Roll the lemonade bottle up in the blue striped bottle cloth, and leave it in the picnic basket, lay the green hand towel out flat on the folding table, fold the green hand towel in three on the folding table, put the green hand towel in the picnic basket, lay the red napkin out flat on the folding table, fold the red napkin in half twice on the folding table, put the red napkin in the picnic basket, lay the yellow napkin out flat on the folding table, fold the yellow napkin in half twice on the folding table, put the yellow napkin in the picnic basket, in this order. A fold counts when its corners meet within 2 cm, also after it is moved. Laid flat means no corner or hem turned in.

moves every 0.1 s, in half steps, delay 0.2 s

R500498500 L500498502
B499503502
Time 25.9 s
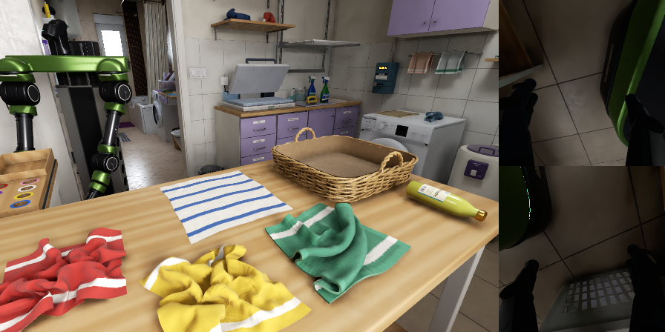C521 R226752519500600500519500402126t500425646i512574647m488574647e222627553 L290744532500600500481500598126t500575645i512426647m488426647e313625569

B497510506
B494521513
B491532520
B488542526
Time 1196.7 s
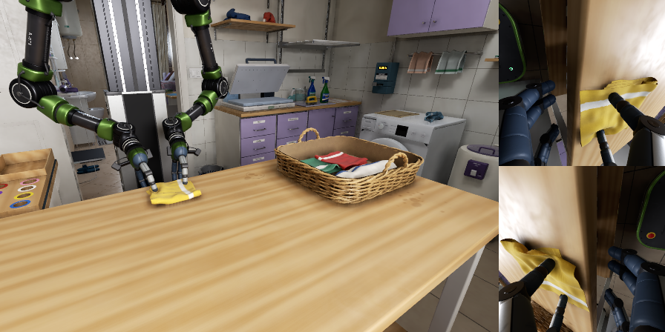C521 R421604449542584467455551573078t500451646i512547647m488547647e312528487 L442604462514585448545448427078t500549645i512453646m488453646e463530574

R497514509473500482500 L495516507473500484500
R497514509473500482500 L495516507473500484500
R497514509473500484500t500503501 L493516509475500484500
R496512511475500484500 L494514511475500484500
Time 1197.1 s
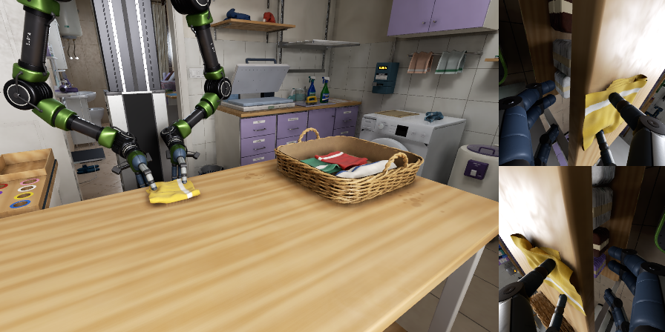C521 R420606450550574455460566564077t500452645i512547647m488547647e314528481 L442606463521574436540434436079t500550646i512453646m488453646e466530569

R492512513477500486500 L492512513477500486500t500494500
R490510516480500487500 L490512516480500487500t500493500
R491508518482498489500 L489510518482500489500
R489506520484498490500t500504500 L487508520486500490500
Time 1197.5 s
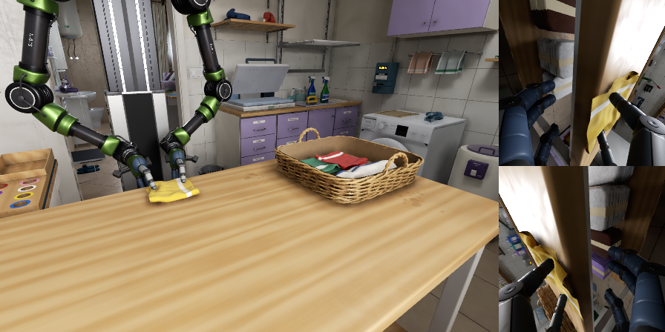C521 R420607451556562445467577554078t500451645i512547647m488547647e319530475 L441607464527563427534423446080t500550646i512453646m488453646e467532563

R489506520487500492500t500505500 L487506520488500492500
R487504520491500495500 L487506520t500493499
R487502518 L489504520
R488502516 L491504518
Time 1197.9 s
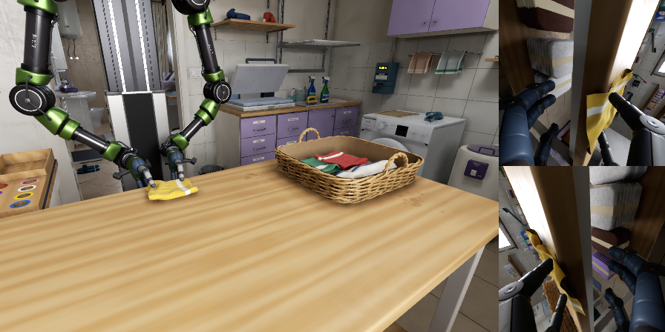C521 R418608453560554440471584546078t500452645i512547647m488547647e324532472 L439608467530554421529416454079t500549646i512453646m488453646e466533557

R492502513 L492502513t500493500
L495502509
Rt500504501
hold
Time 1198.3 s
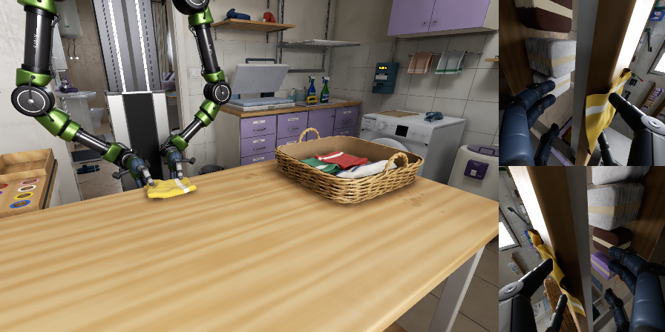C521 R416608456560552439472585545077t500452645i512547647m488547647e326532469 L438608469531552420528415455078t500549645i512453646m488453646e467534555

Lt500493501
R500500502
Rt500505500
hold
R500494500 L500496500
R502488500 L502490500
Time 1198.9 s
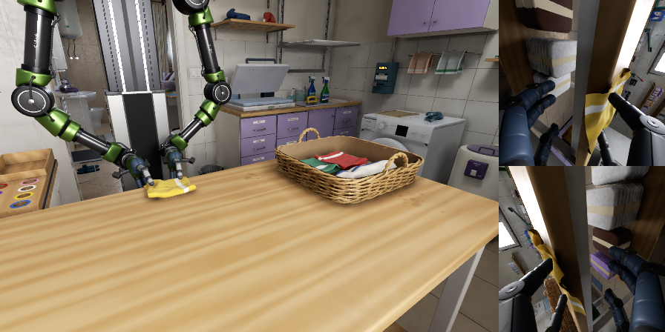C521 R416608456560552439472585545078t500452646i512547647m488547647e327532468 L438608470531552421528415455078t500548646i512453646m488453646e467534555

R503484495 L504486497t500493500
R505482493 L507486493
R503486493t500499500 L505488495t500497500
Rt500497500 Lt500501500
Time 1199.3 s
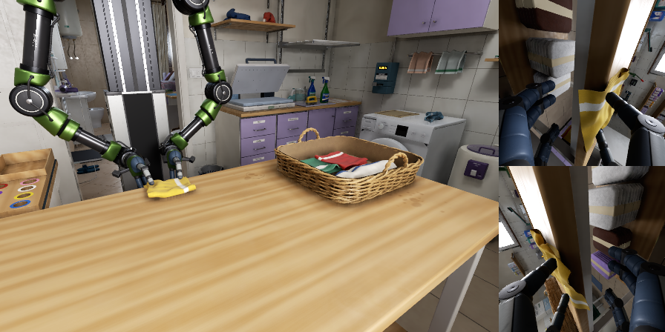C521 R417607456560552439472585545074t500456646i512547647m488547647e325532468 L438607470531553421528415455073t500544646i512453646m488453646e468533555

Rt500496500 Lt500505500
L500498500t500506500
hold
hold
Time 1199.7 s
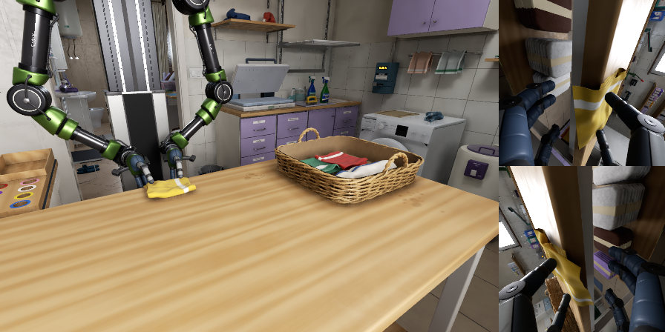C521 R417605455560552439472585545076t500453646i512547647m488547647e324531468 L438606469531553421528415455074t500545646i512453646m488453646e468533557

R502494498502500500500t500503500i500496500m500496500 L502494498500500502500t500496499i500505500m500505500
R504488497502500502500t500504500i500495500m500495500 L503488493502500502500
R505484495m500495500 L505486491t500495500i500505500m500505500
R505486495502500502500t500504500i500495500m500495500 L505488491502500502500t500495500i500505500m500505500
R503488495t500504500i500495500m500495500 L505490493502500502500t500495500i500505500m500505500
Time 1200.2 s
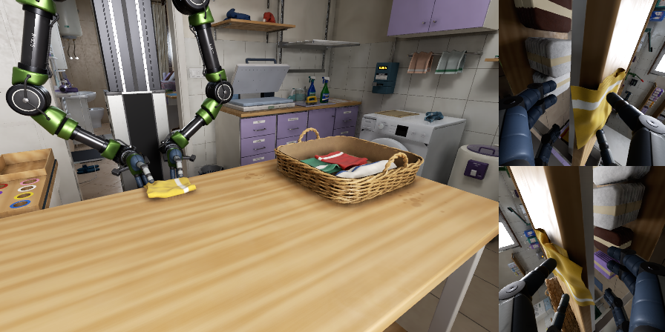C521 R417605455560552440472585545073t500454646i512544647m488544646e323531469 L439605468531553421529416455071t500545645i512456646m488456646e469533558

R502492498t500504500i500495500m500495500 L505490495t500495500i500505500m500505500
R500492498t500505500i500495500m500495500 L504490497502500502500t500495500i500505500m500505500
R498492500t500505500i500495500m500495500 L500490500502502502500t500495500i500505500m500505500
R498492502t500505500i500495500m500495500 L498492502t500495500i500505500m500505500
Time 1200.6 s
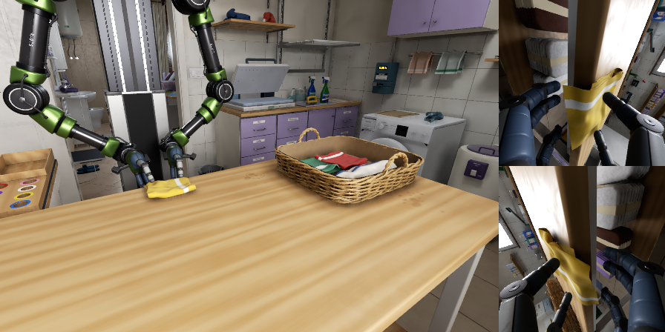C521 R418603454560554440471584546063t500459646i512539647m488539647e321530469 L439603467530555422529417453061t500539645i512461646m488462646e469532560

R499492504t500505500i500495500m500495500 L498492502502500502500t500495500i500505500m500505500
R499492504t500505500i500495500m500495500 L499492504502500502500t500495500i500505500m500505500
R497492505t500505500i500495500m500495500 L497492505t500495500i500505500m500505500
R497492505t500506500i500495500m500495500 L497490507502500502500t500495500i500505500m500505500
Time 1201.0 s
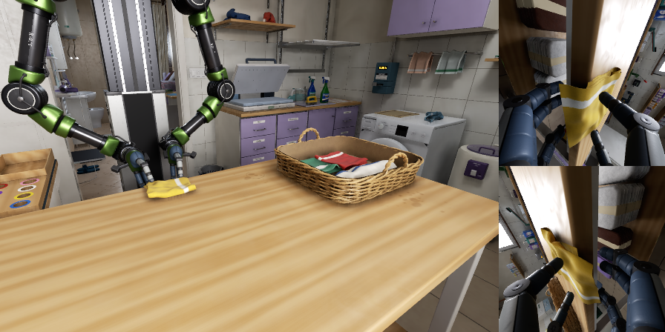C521 R418602454560554440471584546052t500464646i512533647m488533647e320530469 L439602467529556422530417452049t500533645i512467646m488467646e470532561

R497494505t500506500i500495500m500495500 L495490507502500502500t500495500i500505500m500505500
R497494505502500502500t500506500i500495500m500495500 L495490507502500502500t500495500i500505500m500505500
R497494505t500506500i500495500m500495500 L495490507502500502500t500496500i500505500m500505500
R497492507t500506500i500495500m500495500 L495492509502500502500t500496500i500505500m500505500
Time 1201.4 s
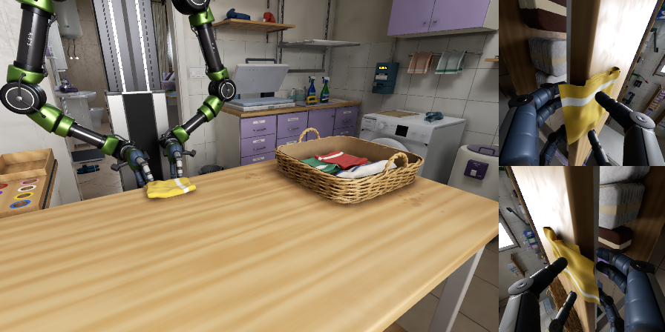C521 R417600455560554440471584546040t500471646i512528647m488528647e320530467 L439601468529557423531418451038t500528645i512472646m488473646e472531561

Rt500506500i500495500m500495500 L496492511502500502500t500496500i500505500m500504500
R497494505t500506500i500495500m500495500 L494492511502500502500t500496500i500505500m500504500
R497494505t500506500i500495500m500495500 L494492511502500502500t500496500i500505500m500504500
Rt500506500i500495500m500495500 L493494509502500502500t500496500i500505500m500504500
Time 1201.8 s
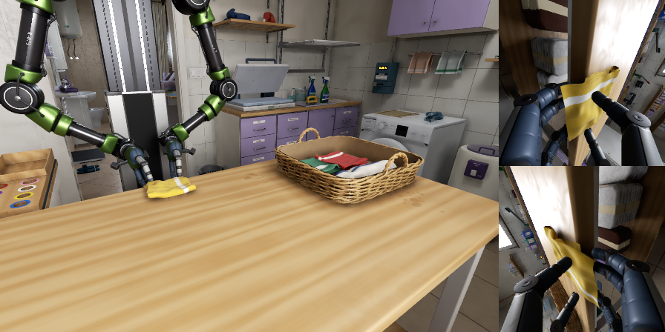C521 R417599456559555441471583547027t500478646i512522647m488522647e319529466 L438599469528558424531419450027t500523645i512478646m488478646e473531561

R499496504t500506500i500495500m500495500 L495496507502500502500t500496500i500505500m500504500
R499498504t500506500i500495500m500495500 L495496507502500502500t500496500i500505500m500504500
R499498504t500506500i500495500m500495500 Lt500496500i500505500m500504500
Rt500506500i500495500m500495500 Lt500496500i500505500m500504500
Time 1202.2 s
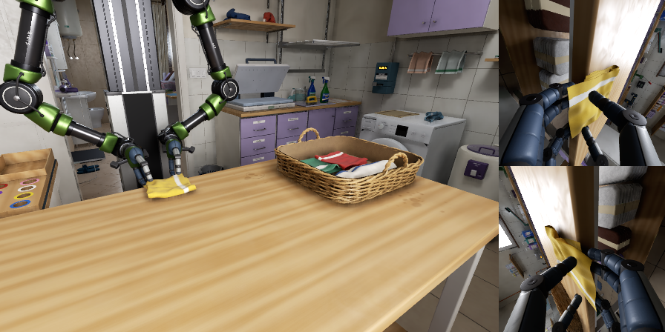C521 R416599456559555441471583547014t500485646i512516647m488516647e319529465 L437598470528560425532420449018t500518645i512484646m488482646e475530561

Rt500506500i500494500m500495500 Lt500496500i500505500m500505500
R498500502t500506500i500494500m500495500 Lt500496500i500505500m500505500
Rt500507500i500494500m500495500 Lt500496500i500505500m500505500
Rt500506499i500494500m500494500 Lt500496500i500505500m500505500
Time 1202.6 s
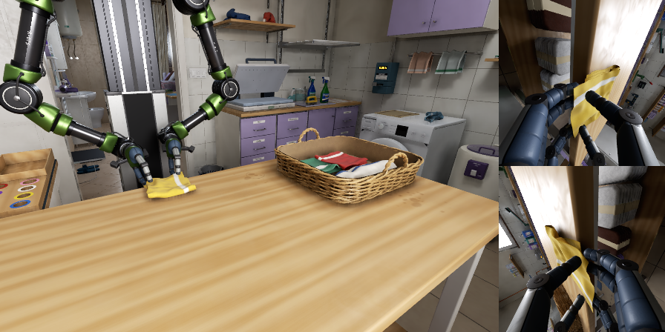C521 R416599456559555441471583547002t500492646i512511647m488511647e320529465 L437598471528560425533421448008t500513645i512489647m488487646e476530561

Ri500493499m500494499 Lt500496500i500505500m500505500
Rt500503498i500492499m500492499 Lt500496500i500505500m500505500
Rt500505498i500496498m500496498 Lt500495500i500505500m500505500
Rt500512495i500492496m500492496 Lt500495500m500505500
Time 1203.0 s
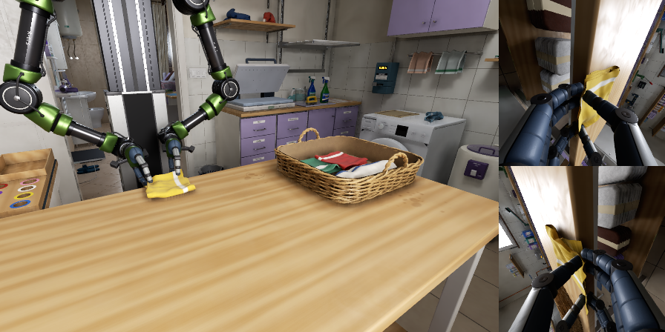C521 R416599457559555441471583547000t500494647i512507648m488508648e320529465 L437598471528560425533421448000t500509645i512494647m488493647e476530561

Rt500518491i500488494m500489494 Li500505499m500506500
Rt500520489i500485493m500485493 Lt500492496i500508496m500507497
Lt500486493i500513494m500512494
Rt500519490 Lt500481490i500516492m500515492
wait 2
R503478495509500505500 L504482497507500505500
R505458491516500510500 L507462493513500508500
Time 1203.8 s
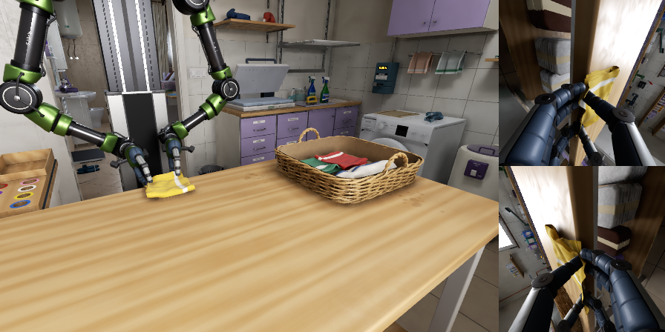C521 R416599457559555441471583547000t500495647i512506648m488507647e320529465 L437598471528560425533421448000t500507646i512497648m488496648e476530561

R508442487523500514500 L510446486518500511500
R509438482525500516500 L513440482520500513500
R513438480525500516500 L514440477522500513500
R514440477525500514500 L518442475522500513500
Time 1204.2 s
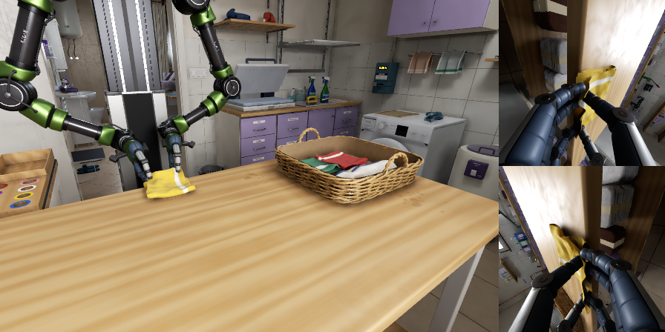C521 R417593455556563446466577554000t500495647i512506648m488507647e314527466 L438593470525567430536426443000t500507646i512497648m488496647e477529565

R516442473525500514500 L520444472523500514500
R519446468527500514500 L521446470521500515500
R520448464527500516500 L523448466521500515500
R524450462527500516500 L524450462520500513500
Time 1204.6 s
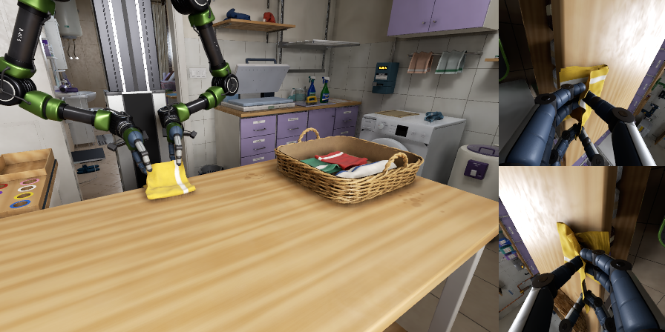C521 R419584452550574455460565564000t500495647i512506648m488507647e305524475 L441585466520577439541437434000t500507646i512497648m488496647e474526575

R526452459525500514500 L527454457522500513500
R525458457525498514500 L527460457520500513500
R521470468 L521470466514500510500
R513482480
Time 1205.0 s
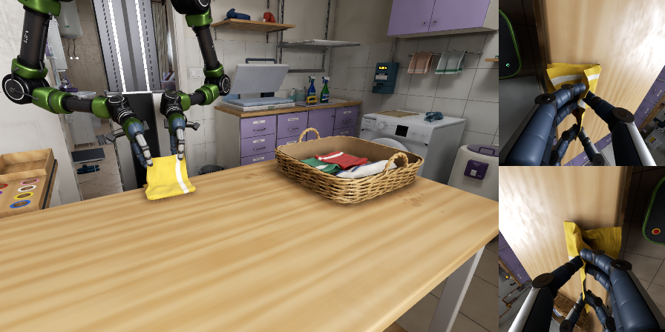C521 R423577446542584467455551573000t500495647i512506648m488507647e306525489 L444577460513585449546449427000t500507646i512497648m488496647e464527579

R505492493
hold
L500498502500500500500
hold
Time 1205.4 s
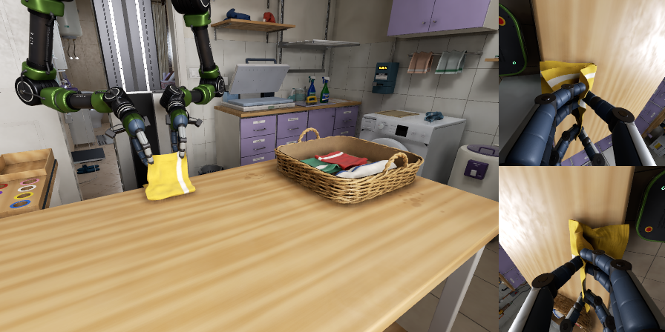C521 R425574443540587472453546575000t500495647i512506648m488507647e311527495 L446575457510588453547454425000t500507646i512497648m488496647e458529578

hold
R510490484509502505500 L512490484509500505500
R519480466516502510500 L523480466516500510500
R528474451522502513500 L532474450523500514500
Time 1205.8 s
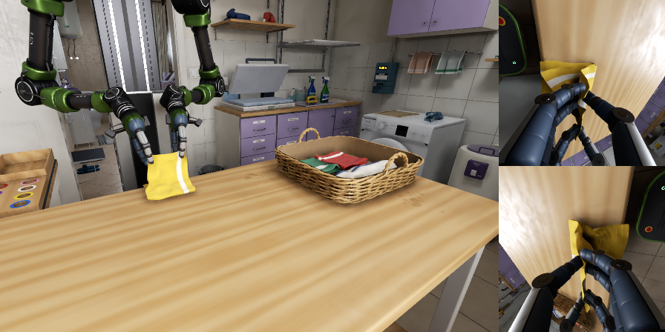C521 R425574443540587472453546575000t500495647i512506648m488507647e311527495 L446574457510588453547454425000t500507646i512497648m488496647e458529578

R534474446525500514500 L535476443525500514500
R535480443525498516500 L537482441525500516500
R537484441525498516500 L539486441525500516500
R537488441525498516500 L539490441527500516500
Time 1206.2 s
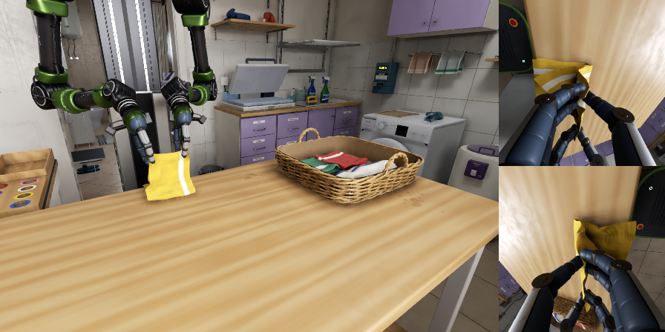C521 R429571436534592482451533581000t500495647i512506648m488507647e322531497 L450571450504593464550467420000t500507646i512497648m488496647e450532571

R537492441527498516500 L539492441527502516500
R537494441527500518500 L537494441527502516500
R535496442527500518500 L537496443527500516500
R535502442525500518500 L535504443527500516500
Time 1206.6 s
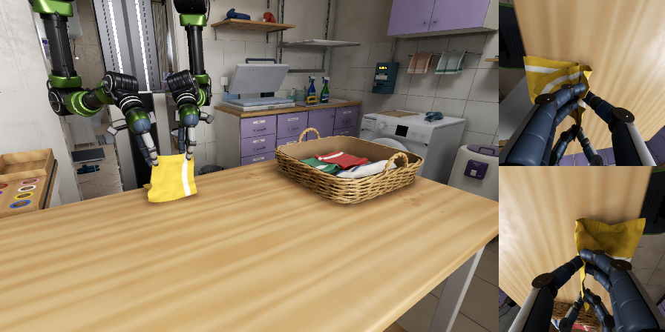C521 R435570427525597496448517584000t500495647i512506648m488506647e339535492 L456570440495597478552483416000t500507646i512497648m488496647e446536554

R533510444525500516500 L536510445527500516500
R532518446527500516500 L534518448525500516500
R530522450525500514500 L532522450525500514500
R520516464518500511500 L523518466518500511500
